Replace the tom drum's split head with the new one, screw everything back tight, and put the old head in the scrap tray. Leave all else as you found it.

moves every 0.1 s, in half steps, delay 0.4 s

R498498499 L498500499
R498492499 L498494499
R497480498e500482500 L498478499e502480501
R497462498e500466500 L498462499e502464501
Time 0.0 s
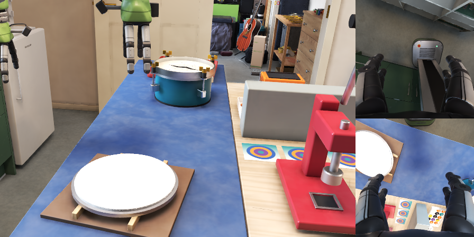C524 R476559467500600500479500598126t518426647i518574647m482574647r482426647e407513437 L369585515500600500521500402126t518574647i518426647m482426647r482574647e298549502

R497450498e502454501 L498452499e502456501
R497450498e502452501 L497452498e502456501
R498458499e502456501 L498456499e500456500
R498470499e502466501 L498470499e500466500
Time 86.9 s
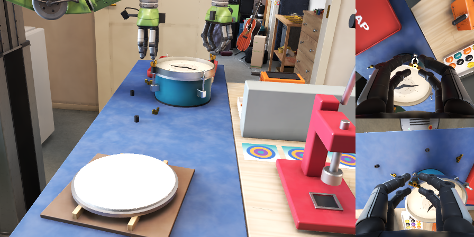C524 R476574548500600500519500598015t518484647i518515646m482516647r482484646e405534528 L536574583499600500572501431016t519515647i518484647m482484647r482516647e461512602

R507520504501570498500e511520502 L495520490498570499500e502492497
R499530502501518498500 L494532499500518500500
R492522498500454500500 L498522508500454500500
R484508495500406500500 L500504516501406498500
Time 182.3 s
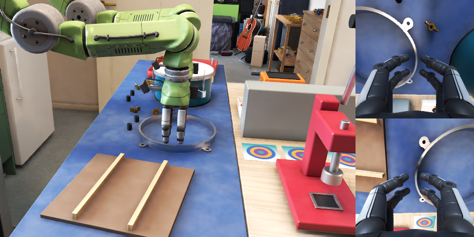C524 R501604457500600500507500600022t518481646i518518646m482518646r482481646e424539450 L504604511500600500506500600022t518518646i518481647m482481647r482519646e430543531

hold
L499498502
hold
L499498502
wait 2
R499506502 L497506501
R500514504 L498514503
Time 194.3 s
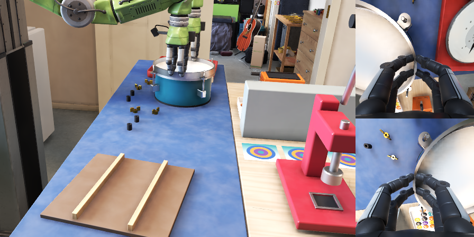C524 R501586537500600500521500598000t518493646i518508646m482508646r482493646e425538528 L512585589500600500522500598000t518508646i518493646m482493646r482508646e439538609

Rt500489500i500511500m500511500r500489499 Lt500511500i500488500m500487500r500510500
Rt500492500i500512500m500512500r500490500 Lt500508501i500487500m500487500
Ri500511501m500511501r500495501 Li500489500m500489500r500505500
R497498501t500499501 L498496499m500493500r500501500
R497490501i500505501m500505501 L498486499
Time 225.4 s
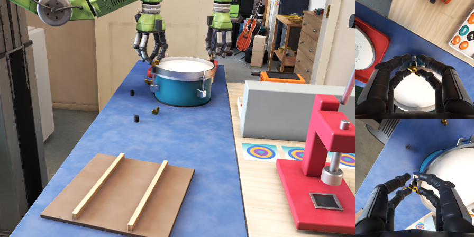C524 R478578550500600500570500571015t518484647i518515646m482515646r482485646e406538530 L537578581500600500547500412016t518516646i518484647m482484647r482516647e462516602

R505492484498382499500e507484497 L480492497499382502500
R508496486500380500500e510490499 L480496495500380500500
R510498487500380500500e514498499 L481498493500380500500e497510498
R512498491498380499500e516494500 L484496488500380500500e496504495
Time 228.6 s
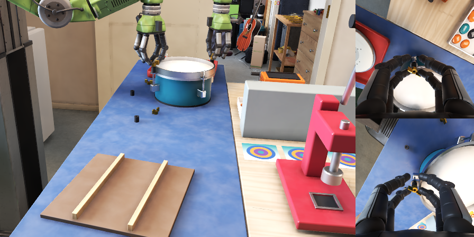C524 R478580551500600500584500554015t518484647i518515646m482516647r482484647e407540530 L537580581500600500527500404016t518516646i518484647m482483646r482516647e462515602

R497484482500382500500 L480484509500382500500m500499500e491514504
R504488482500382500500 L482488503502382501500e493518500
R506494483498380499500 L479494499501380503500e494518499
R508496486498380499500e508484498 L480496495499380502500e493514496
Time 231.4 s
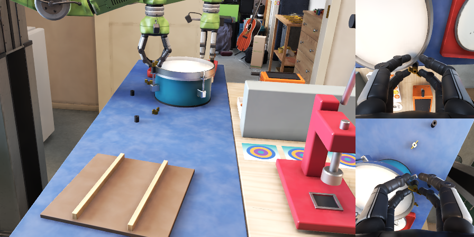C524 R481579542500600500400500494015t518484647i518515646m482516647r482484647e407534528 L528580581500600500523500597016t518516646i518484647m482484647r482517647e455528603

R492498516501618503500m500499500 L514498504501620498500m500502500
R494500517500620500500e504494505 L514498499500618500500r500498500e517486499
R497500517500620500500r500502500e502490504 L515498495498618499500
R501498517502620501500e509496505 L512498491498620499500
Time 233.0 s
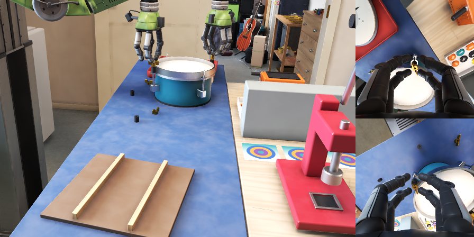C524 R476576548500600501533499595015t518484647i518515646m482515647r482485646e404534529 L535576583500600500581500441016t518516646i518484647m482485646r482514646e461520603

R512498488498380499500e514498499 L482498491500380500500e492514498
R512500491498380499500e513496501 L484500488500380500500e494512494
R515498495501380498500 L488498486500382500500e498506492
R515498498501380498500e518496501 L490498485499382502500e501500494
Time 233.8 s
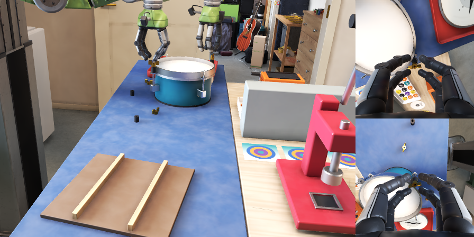C524 R480574543500600501401500511015t518484647i518515646m482516647r482484646e406528528 L529574582500600500540500592016t518516646i518484647m482484646r482515646e456527603

R500532504500484500500 L497530498500484500500
R490524497501546498500 L493524508500546500500
R484508492501594498500 L493508515498594499500
R481500493500616500500 L493498519498616499500
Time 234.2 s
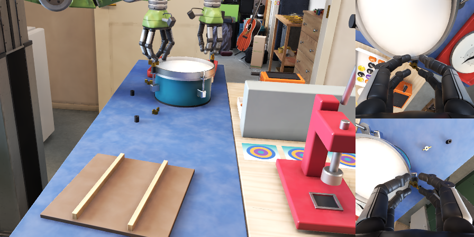C524 R484575544500600500427500431015t518484647i518515646m482516647r482484646e409527528 L529575578500600500456500590016t518516646i518484647m482484646r482515646e456526601

R479500496502620501500 L497496520500620500500
R480500502502620501500e489518498 L504500521500620500500
R480500506499618502500 L507500519500618500500
R482500510499618502500r500501500 L511498513500620500500r500499500
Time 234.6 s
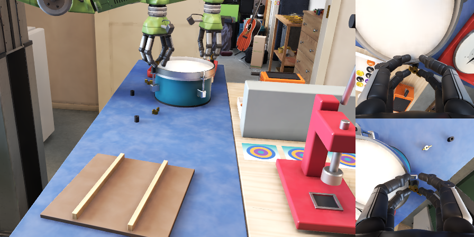C524 R483580543500600500413501451015t518484647i518515646m482516647r482484646e408531528 L528580579500600500479500598016t518516646i518484647m482484646r482516647e455528602

R486500512502620501500m500499499 L513498510500620500500m500501500r500499500
R488498516502620501500 L515498507498618499500
R490498517501618503500r500502500e504510505 L515498502498618499500
R494500517501618503500 L514498499501620498500
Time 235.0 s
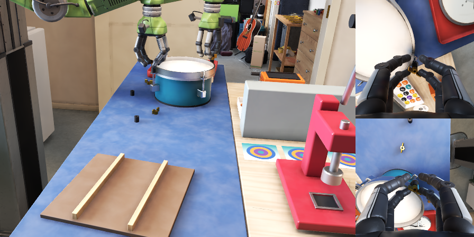C524 R479580543500600500407500538015t518484647i518515646m482516647r482483647e405535528 L529580583500600500563500578016t518516646i518484647m482483646r482516647e456526604

R499500518500620500500m500499500 L515498495501620498500
R503498518500620500500e509494505 L512500491498620499500r500498499e516496496
R505498515502618501500e510482506 L510498487498618499500m500502500e515498495
R508498514502620501500r500503499e515492507 L507498485500618500500e511486493
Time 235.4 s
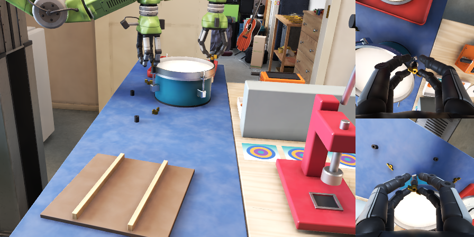C524 R476580546500600501471500596015t518484647i518515646m482516646r482483647e404540528 L533580584499600500600501499016t518516646i518484647m482484647r482516647e458522604

R510498511500604500500m500498500e516500505 L502496485500604500500r500499500
R499494502500520500500e503494499 L498492496500520500500
R488486493501432498500 L491486511499432497500
R484482488501390498500r500502499 L485482517499390497500
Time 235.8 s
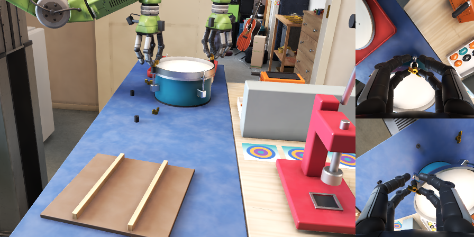C524 R477580550500600500556500583015t518484647i518515646m482516647r482484647e406540529 L536580583500600500562500422016t518516646i518484647m482484647r482516646e462519603

R486482484500380500500m500501500r500499500 L482480515500380500500m500500499r500501500
R493482484498380499500 L481480512500380500500m500499500
R499486483498380499500 L481486507502380501500m500499500
R503490480500380500500 L482490503501382503500
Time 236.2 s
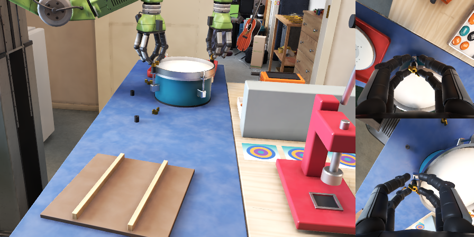C524 R478579550500600501571499571015t518484647i518515646m482515647r482485646e406538530 L537579582500600500547500412016t518516646i518484647m482485647r482515646e462517602

R506494483500382500500 L481492500499382502500
R508496486498382499500e510494499 L480496495500380500500e495510501
R509496489498382499500e513500501 L480498490500382500500
R512498491498380499500e516498500 L483498490500382500500e498506496
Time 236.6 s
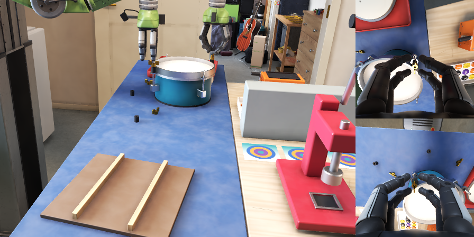C524 R476575547500600500488500599015t518484647i518515646m482516647r482485646e403532528 L533575584500600500598500482016t518516646i518484647m482485647r482516646e459522604

R515500495501380498500 L487500487499380502500
R517498499501382498500 L492498483500380500500
R515500502498382499500e520500503 L494500482502382501500e501498494
R515500507499380497500 L499500483500382500500
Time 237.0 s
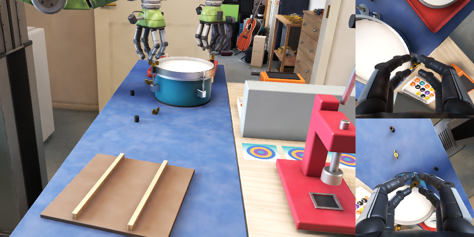C524 R479574543500600500416500554015t518484647i518515646m482516647r482485646e405529528 L530574583501600500576500565016t518516646i518484647m482484647r482516646e456526604

R513506510501388498500 L502506485500388500500
R505520508500430500500 L501520491500430500500
R501532503 L498532496498474499500
R497524501501496498500 L497522501498496499500
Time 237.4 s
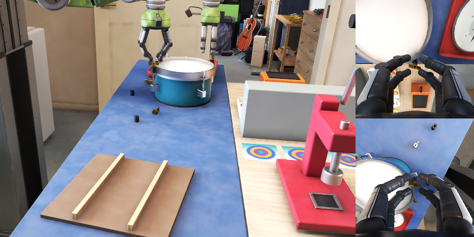C524 R482574543500600500405500468015t518484647i518515646m482516647r482485646e408527528 L528574580500600500497500600016t518516646i518484647m482484647r482516646e455527602

hold
hold
hold
hold
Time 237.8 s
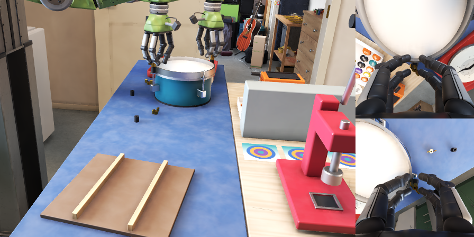C524 R484579544499600500435500424015t518484647i518515646m482516647r482485646e410528529 L529579577500600500446500584016t518516646i518484647m482484647r482516646e456527601

R493498496498550499500 L495500509500550500500
R486498492497600501500 L492500516500600500500
R479500492497618501500 L493498519500618500500
R479498496500620500500 L497498520500618500500
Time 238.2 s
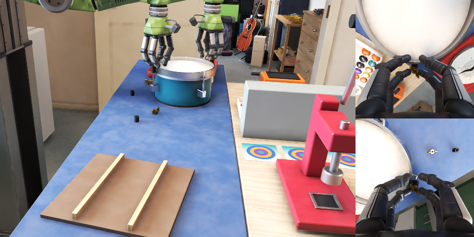C524 R484580544500600501435501424015t518484647i518515646m482516647r482485646e409528528 L529580577500600500446500584016t518516646i518484647m482484647r482516646e456527601

R478500501500620500500 L503498518500618500500r500499500
R481500505500618500500m500499500 L506498518500620500500
R483500508500620500500 L510498515500620500500r500498500
R486500512500620500500 L513500510500620500500
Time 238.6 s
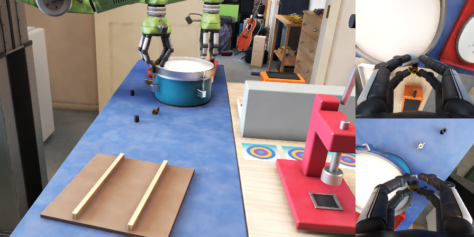C524 R482580543500600500404500472015t518484647i518515646m482516647r482484647e407532528 L528580580500600500502500600016t518516646i518484647m482484647r482517647e455528602

R486500515500618500500 L515500507500620500500
R490500517500618500500m500498499r500501500e505512503 L515498502500618500500
R496500518502620501500e504498505 L514498499499618497500e511482497
R499500518502618501500r500502500e509496505 L515498495499620497500m500501500
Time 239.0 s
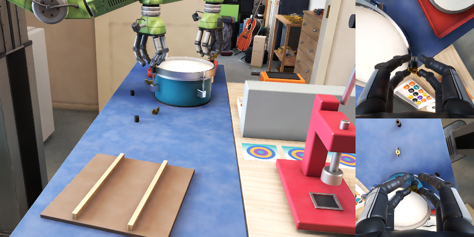C524 R478580543501600500418501558015t518484647i518515646m482517647r482484647e405537528 L530580583500600500579500562016t518516646i518484647m482484647r482517647e456526604

R501498517500618500500e512502507 L512498491500620500500r500498499
R505498515500620500500e515502507 L510498487500620500500
R509500512501620498500r500502499e515498507 L507498485498620499500e508484495
R508498510501604498500e513496506 L502498485498602499500e509484489
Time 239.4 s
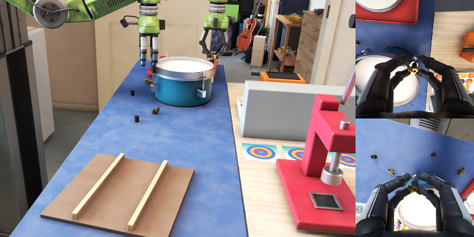C524 R476580547500600499494501600015t518484647i518515646m482516647r482483647e404540529 L534580584500600500597500478016t518516646i518484647m482484647r482516647e459521604

R499492502501520498500e508500502 L497492498501520498500e502490497
R490486494500432500500 L491486511501432498500
R485482486500390500500m500499500 L486482515500390500500
R486482484500380500500m500500501r500499500 L482480515500380500500r500501500
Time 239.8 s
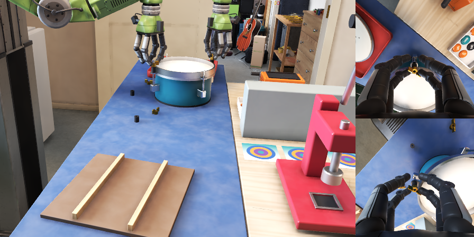C524 R478580550500600499573501568015t518484647i518515646m482516646r482484647e407540530 L537580582499600500543500410016t518516646i518484647m482484647r482516647e462516602

R492482483500380500500m500501500 L481480512500380500500
R497486482499380502500 L481486507500380500500
R503490483499382502500 L482490503500380500500
R505494484500380500500 L479494499502380501500
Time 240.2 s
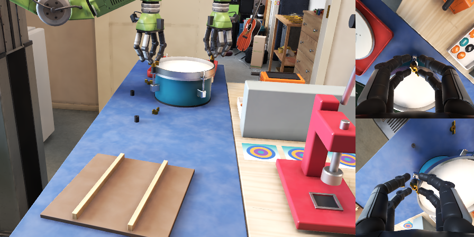C524 R477578549500600500553500585015t518484647i518515646m482515646r482485646e405537529 L536578582500600500565500424016t518516646i518484647m482484647r482515646e461517603

R508496486500380500500e507486497 L482496496502382501500
R510496487498382499500e512496500 L482498491499382502500e499512497
R512498491498382499500e513496501 L484498488499382502500
R515498495500380500500e518494501 L488496486500380500500e502502497
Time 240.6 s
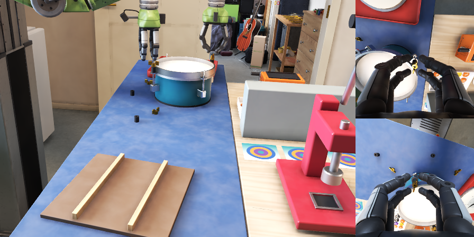C524 R477575545500600500467500594015t518484647i518515646m482516646r482484646e404531528 L532575584501600500600500505016t518516646i518484647m482485647r482516646e458522604

R516498500500380500500e520494503 L489500484500380500500e498502492
R517498503500380500500 L494498482500380500500e502498492
R515502507500382500500 L499502483500382500500
R511506509501390498500 L502506485500390500500
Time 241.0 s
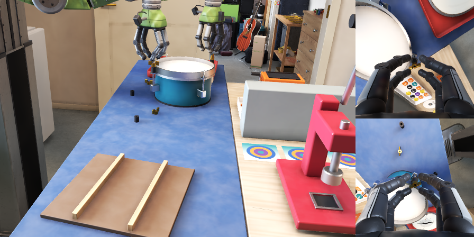C524 R479574543500600500406500534015t518484647i518515646m482516646r482484646e405529528 L529574582500600500559500580016t518516646i518484647m482485647r482516646e456526603

R506520506501430498500 L501520491500430500500
R499532502498482499500 L497530498500482500500
R490524497498546499500 L493522508498546499500
R484508492501596498500 L492506516498596499500
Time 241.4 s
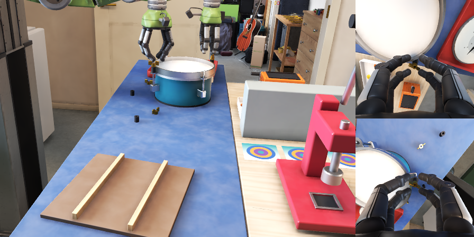C524 R483575543499600500415499447015t518484647i518515646m482516646r482484646e409526528 L529575578500600500474500597016t518516646i518484647m482485647r482516646e456527601

R481500493501616498500 L495500520500616500500
R480498497500618500500 L497498520500618500500
R480500502500620500500e491516499 L503498518500618500500
R481500505500620500500r500501500 L507500519500620500500r500499500e506490509
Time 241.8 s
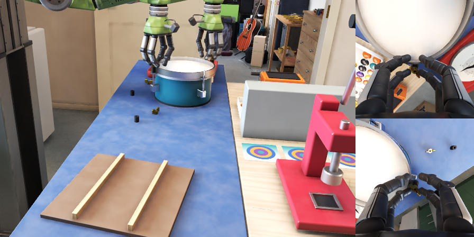C524 R484580544500600499425499434015t518484647i518515646m482516646r482484646e409528528 L529580578500600500459500591016t518516646i518484647m482485647r482516646e456528601

R482500510500620500500e497510501 L511498513500620500500e511492505
R484500514500618500500m500499501 L513498510500620500500m500500499e512488503
R486498515500618500500 L515498507500620500500
R491500515500620500500 L517498503500620500500
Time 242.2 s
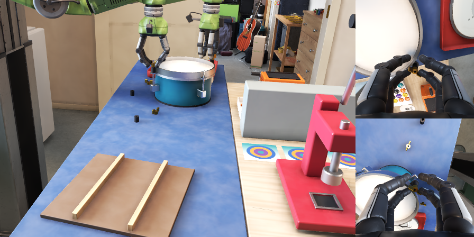C524 R480580542500600500401500516015t518484647i518515646m482516646r482484646e406533528 L529580582500600500544500590016t518516646i518484647m482484647r482516646e455528603

R496500518500620500500r500502500 L515498498498618499500r500498500
R499500518502618501500 L515498495498618499500
R501500517503618499500e513508506 L512498491499618497500m500501500
R505500515501620498500m500499499e515498507 L508500486501620498500
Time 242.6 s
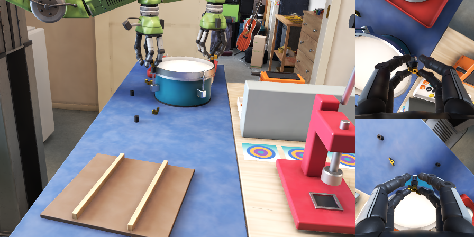C524 R477580545501600499451501587015t518484647i518515646m482516647r482483647e404536528 L532580584499600500598501521016t518516646i518484647m482484646r482516647e458525604

R509500512500618500500r500502499e516496508 L505498484500620500500e512476491
R508498510500602500500e516498505 L502498485500602500500m500501500r500499500
R501492503500520500500 L497494498498520499500
R490488494500432500500 L491486511498432499500
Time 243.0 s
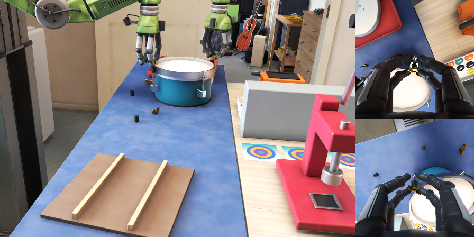C524 R477580549500600500537500593015t518484647i518515646m482516647r482484647e405540529 L536580583500600500578500438016t518516646i518484647m482484646r482516647e461519603

R485482486500390500500 L486482515501388498500m500501500
R486480484500382500500r500499500 L482480515502380501500r500501500
R492482483500380500500m500501500 L481482512500382500500
R497486482500380500500 L481484507500382500500
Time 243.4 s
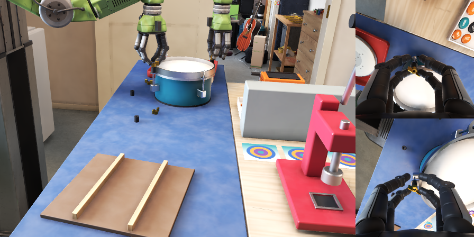C524 R479580551500600499582501557015t518484647i518515646m482516647r482484647e407539530 L537580581499600500530500405016t518516646i518484647m482484647r482515647e462516602

R503490483499382502500 L482490503502380501500
R505492484499382502500e507480497 L481494500502380501500
R508496486500380500500e508494498 L480496495500382500500e497510498
R510498487500380500500e513498498 L480498490499382502500
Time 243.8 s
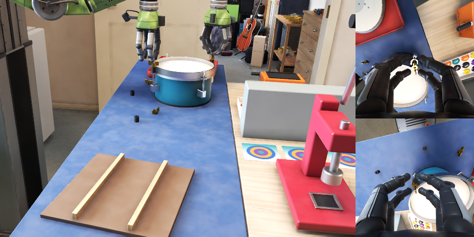C524 R476576547500600500511500599015t518484647i518515646m482515646r482485646e404533529 L534576584500600500592500461016t518516646i518484647m482484647r482515647e460521604

R512498491500380500500e516496500 L484496488500380500500e499502497
R515498495500380500500 L485500486500380500500
R517498499498382499500e518494501 L492496483500382500500e499498495
R515500502498382499500 L494500482499382502500
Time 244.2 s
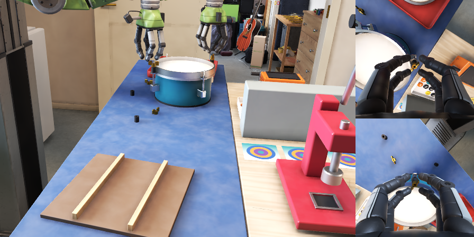C524 R478575544500600500430500571015t518484647i518515646m482516646r482484646e404530528 L531575584500600500588500547016t518516646i518484647m482484647r482516647e457525604

R515502507500382500500e517500503 L500502484500382500500e506494494
R513506510501388498500 L502508485500388500500
R505520508501430498500 L501520491500430500500
R501530503 L497530498
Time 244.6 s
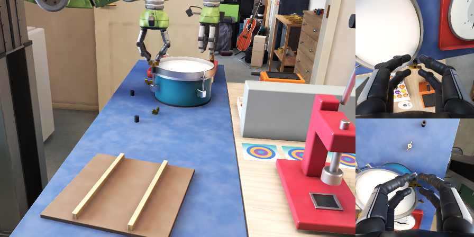C524 R481575543500600499401500489015t518484647i518515646m482516646r482484646e407528528 L528575580500600500519500598016t518516646i518484647m482484647r482516647e455526602

R497524501500496500500 L496522500498496499500
L497506501
hold
hold
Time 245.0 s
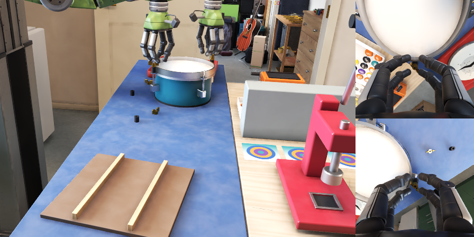C524 R484577544500600500434500425015t518484647i518515646m482516646r482484646e409528529 L529577577500600500448499585016t518516646i518484647m482484647r482516647e456526601

hold
hold
R490498497500550500500 L495498509500550500500
R484498492501600498500 L492496516500600500500
